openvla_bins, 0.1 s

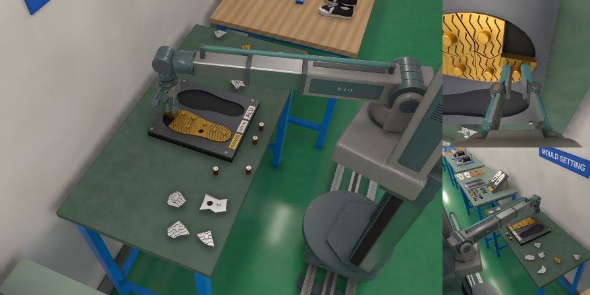R -184 -147 1500, 1 61 79, -94 -27 22, 13. Base. Camera 2009, -1 -61 -79

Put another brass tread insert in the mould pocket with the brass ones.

128 128 128 128 128 128 0 128 128 128
